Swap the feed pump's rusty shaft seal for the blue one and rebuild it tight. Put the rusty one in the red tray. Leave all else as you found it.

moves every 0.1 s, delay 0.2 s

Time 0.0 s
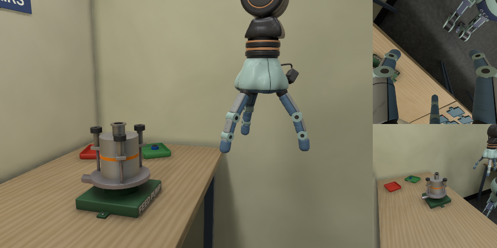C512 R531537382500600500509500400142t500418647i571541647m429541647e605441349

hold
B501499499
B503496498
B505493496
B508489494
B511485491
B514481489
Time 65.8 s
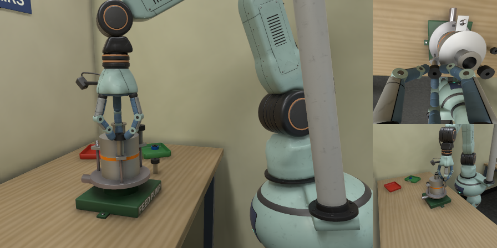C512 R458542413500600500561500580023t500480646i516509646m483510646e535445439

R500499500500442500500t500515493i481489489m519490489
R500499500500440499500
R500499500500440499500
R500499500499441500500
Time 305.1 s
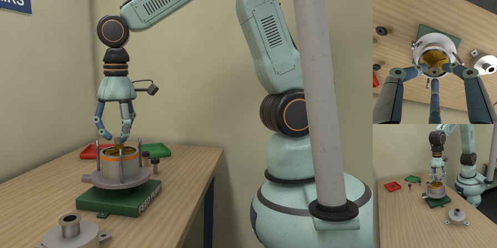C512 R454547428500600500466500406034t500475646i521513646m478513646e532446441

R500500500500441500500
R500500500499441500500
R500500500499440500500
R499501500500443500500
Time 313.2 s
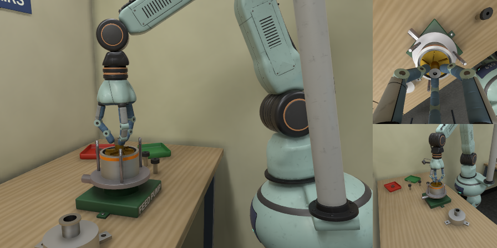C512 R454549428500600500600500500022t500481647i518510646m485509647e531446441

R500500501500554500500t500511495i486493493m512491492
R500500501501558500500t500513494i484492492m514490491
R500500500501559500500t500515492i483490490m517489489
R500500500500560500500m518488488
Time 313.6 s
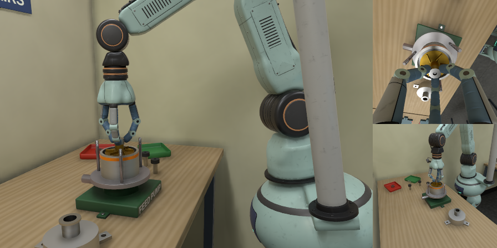C512 R454549428500600500582500443019t500482646i516509646m486509646e531446441

R501500500500560500500i483490490
R501499500500559500500m517488489
R501499500501559500500
R501500500501559500500
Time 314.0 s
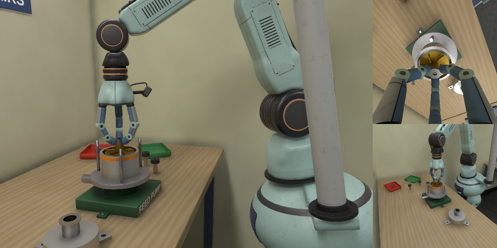C512 R454549428500600500506500400018t500483646i515509645m486509646e531446441

R501499500500560500500
R501499500500558500500
R501499499500559500500
R501499499500559500500
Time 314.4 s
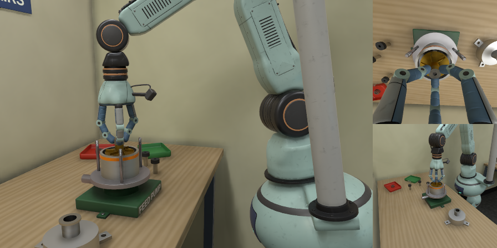C512 R454549428500600500426500433018t500483646i515509645m486509646e531446441

R501499499500559500500
R501499499500559500500
R500499499500559500500
R500499499501558500500i484488490m517487489
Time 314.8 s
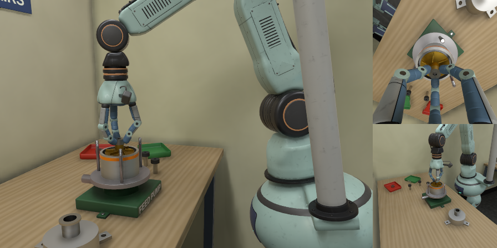C512 R454549428500600500401500516018t500483646i515509645m486509646e531446441

R500499499501559500500
R500499499500559501500
R500499499500560501500
R500499499500559500500
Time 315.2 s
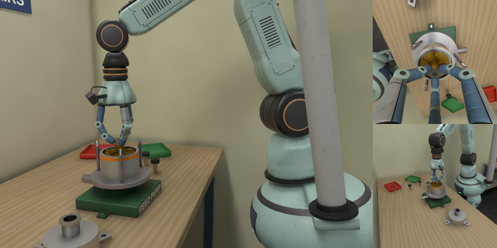C512 R454550428500600500450500586018t500483646i515509645m486509646e531446441

R500499499500558500500
R500499499500559500500
R500499499501558500500t500511495i487492493m513490492
R499499500501552500500t500504499i495497498m504496498
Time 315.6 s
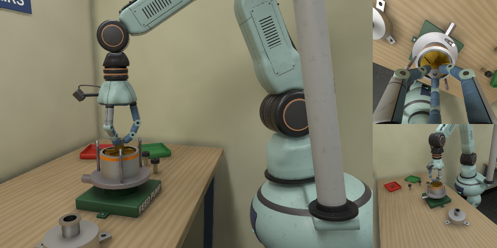C512 R454550428500600500536500593018t500483646i516509645m486509646e531446441

R499499500500543500500t500499500i501501500m499501500
R500499500500527500500t500497500i503501500m497501500
R500499500500508500500t500495500i504502500m496502500
R500496500500486500500t500494500i505503500m494502500
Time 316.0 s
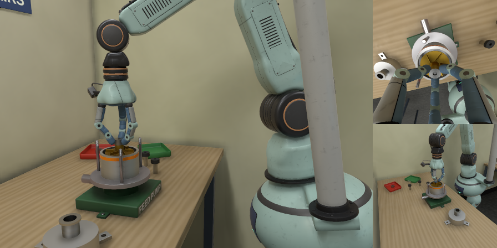C512 R454549428500600500591500541021t500482646i517510646m485510646e531446441

R500494500500467500500t500496500i503502500
R500495500500453500500
R500498500500444500500i500501501
R500500500500442500500
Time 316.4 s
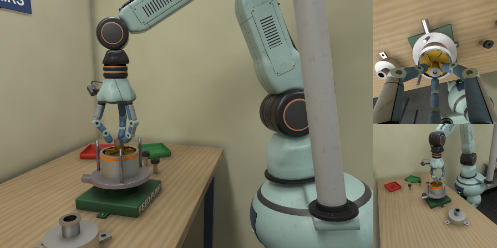C512 R454548428500600500583500555032t500475646i521512646m479512646e531446441

R500500500499440500500
R500500500499441500500
R500500500500442500500
R500500500500441500500
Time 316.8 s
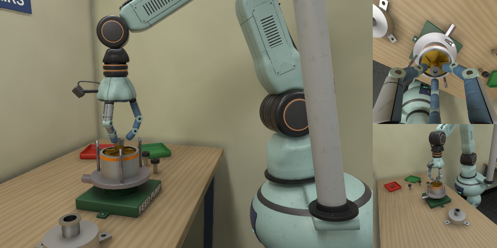C512 R454547428500600500511500599034t500475646i522513647m478513647e532446441

R500500500500441499500
R500500500500442500500
R500501500500442500500
R500500500500441500500
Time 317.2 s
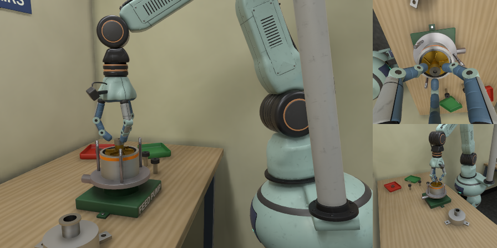C512 R454547428500600500430500571034t500475646i521513647m478513647e532446441

R500500500500441499500
R500500500500441499500
R500500500499441500500
R500500500499441500500
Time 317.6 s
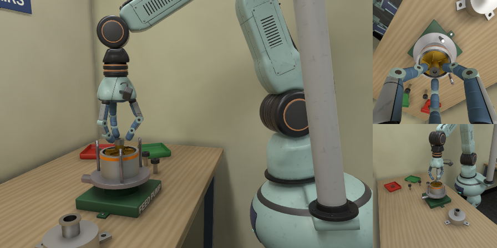C512 R454547428500600500400500491034t500475646i521513647m478513647e532446441

R500500500500441500500
R500500500500441500500
R500500500500442500500
R500500500500442500500
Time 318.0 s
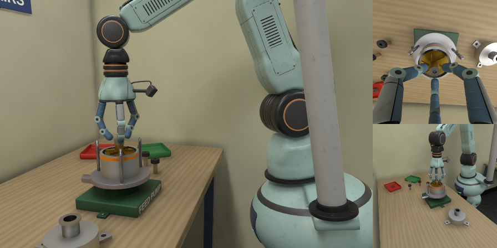C512 R454547428500600500446500416034t500475646i521513647m478513647e532446441

R500500500500440500500
R500500500500441500500
R500500500500441500500
R500500500500441500500
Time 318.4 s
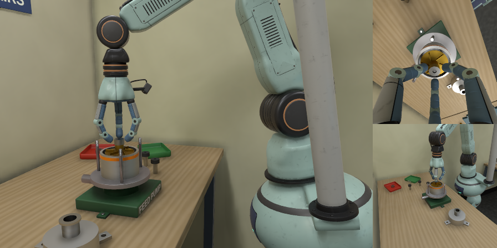C512 R454547428500600500531500405034t500475646i521513647m478513647e532446441

R500501500500442500500
R500503500500451500500
R500505500500463500500t500504500i496497500m504498500
R500505500500479500500
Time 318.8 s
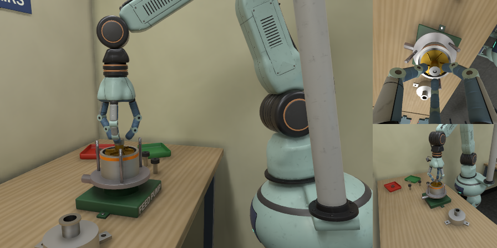C512 R454547428500600500593500464034t500475646i521513647m478513647e532446441

R500503500500490500500t500504500i495497500m504498500
Rt500504500i495497500m504497500
Rt500504500i495497500m504497500
Rt500499500i499499499m504497500
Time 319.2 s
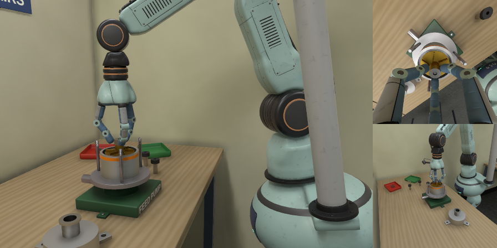C512 R454549428500600500600500501026t500479646i518510647m482511647e531446441

Rt500501500i497498499m501500500
R500500500500502500500t500507497i490494495m508496496
R500500500500514500500t500513495i484491492m514492492
R500500500500528500500i484491491m514492492
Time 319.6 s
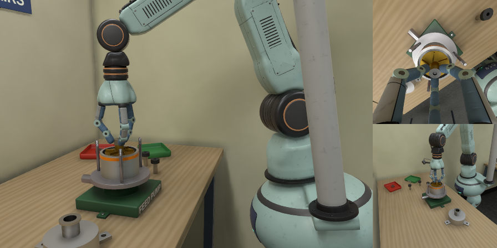C512 R454549428500600500600500501022t500480647i517509647m484509647e531446441

R500500500500542500500t500511495
R500500500500552500500
R500500500500556500500t500512495i483491491m514492492
R500500500500556500500t500513493i481490489m516490490
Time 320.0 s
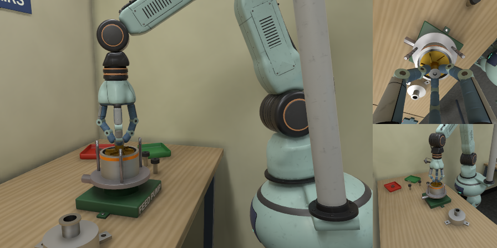C512 R454549428500600500593500463019t500482646i515508647m485508646e531446441

R500500500500557500500t500515493i480489488m518489489
R500500500500557500500t500515492i479488487m519489488
R500500499500556500500
R500500499501556500500
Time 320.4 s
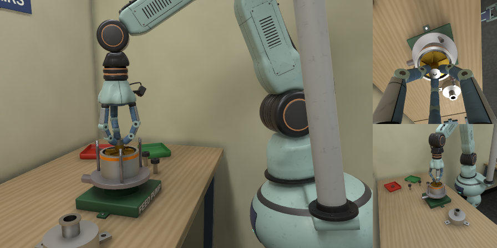C512 R454549428500600500534500406019t500482646i515508647m485508646e531446441

R500500500501556500500
R500500500500556500500
R501500500500557500500
R500500500500556500500
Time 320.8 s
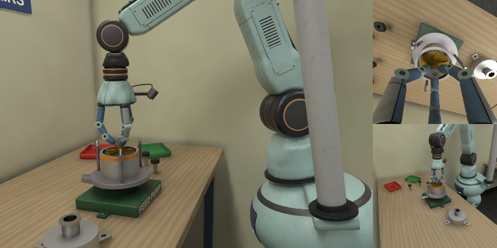C512 R454550428500600501452500412019t500482646i515508647m485508646e531446441

R500499499500555500500
R501499500500556500500i478491488
R501500500500556500500
R500500499501557500500i477492488m517486489
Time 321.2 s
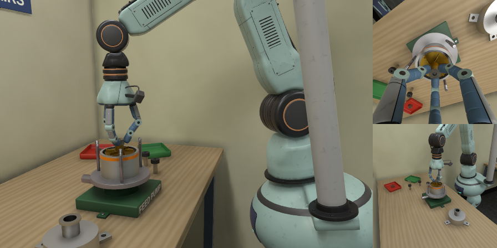C512 R454550428500600500402500479018t500482646i516507646m486509646e530446441

R500499499501556500500i476494487m516484488
R500499500500556501500
R500500500500556501500i474498487m514481488
R500499500500556500500i473500488m512479489
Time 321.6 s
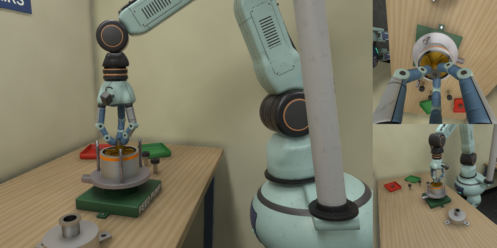C512 R454550428500600500420500560018t500483645i517504646m488512646e530446441

R500499500500557500500i472502488m510477489
R500500500501558500500i471503487m509475489
R502499500501557499500t501514493i474506488m508472488
R503499500500556500500t501511496i482504493m507478492
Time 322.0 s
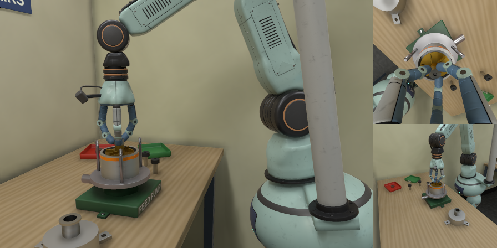C512 R454550428499600500491500600018t500483645i516501646m491516645e531446441

R503499500500551500500t500504499i496502499m500491499
R504498499500541500500t500498500i504505502m496499501
R504498499500526500500t500496500i506507503m492501502
R503498499500509500500t500494500i507508502m491502501
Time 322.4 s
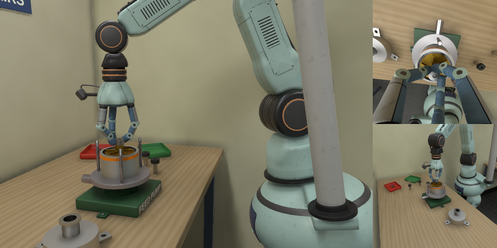C512 R453550429500600500565500576016t500484645i512494643m497519643e530446441

R502496500501488500500t500492501i509517503m486497502
R501494500501468500500t500495501i508516502m488495502
R500495500500454499500i503513501m491494502
R500498500499448499500i499505500
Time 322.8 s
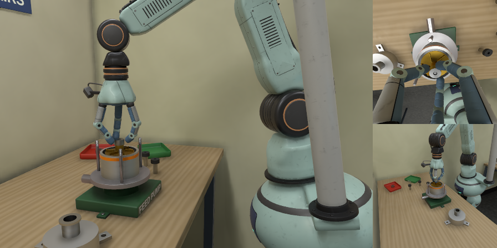C512 R454549428500600500576500565028t500478646i521502645m488520645e531446441

R500500500499444500500m498498500
R500500500500445500500
R500500500500445500500m499499500
R500500500500444500500
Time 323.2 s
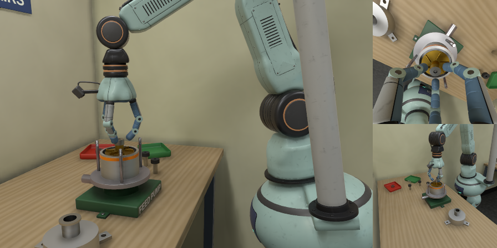C512 R454548428500600500510500600035t500475646i523513646m479514647e532446441

R500500500500443500500
R500500500500443500500
R500501500499443499500
R500500500500444499500
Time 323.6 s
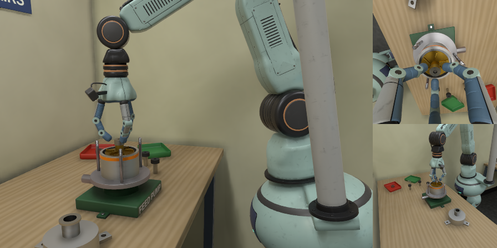C512 R454547428500600500432499574035t500475646i523513646m478513647e532446441

R500500500500444500500
R500500500499443500500
R500500501499443500500
R500500500500444500500
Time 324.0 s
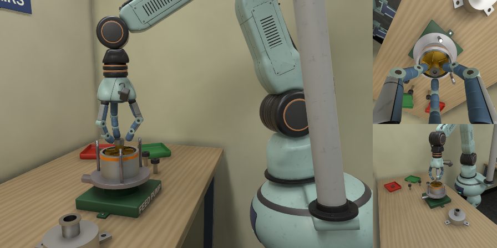C512 R454548428500600500400500498035t500475646i523513646m478513647e532446441

R500500500500445500500
R500500500500444500500
R500500500500444500500
R500500500500443500500
